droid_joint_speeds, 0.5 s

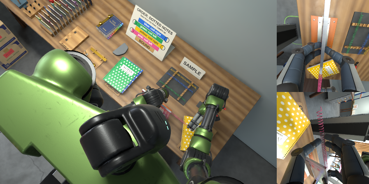R joints -16 15 74 3 -106 -163, 384 -96 170, -84 -2 -53, -54 4 84, 8, tips 0 -13 145, 12 12 146, -12 12 146. L joints -25 -20 115 -18 -59 -152, 379 114 151, 0 0 -100, 100 -2 0, 4, tips 0 10 144, 12 -11 146, -12 -10 146. Torso joints 826. Base. Camera 31 -53 1336, 26 23 -94, 65 -76 -1

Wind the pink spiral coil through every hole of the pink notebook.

[0.04, 0.29, -0.68, 0.09, -0.03, -0.04, 1.00, 0.000, 0.000, 0.000, 0.000, 0.000, 0.000, 0.000, 0.000, 0.000, 0.00, 0.00, 0.00, 0.00, 0.00, 0.00, 1.00, 0.000, 0.000, 0.000, 0.000, 0.000, 0.000, 0.000, 0.000, 0.000, 0.000, 0.000, 0.000, 0.000]
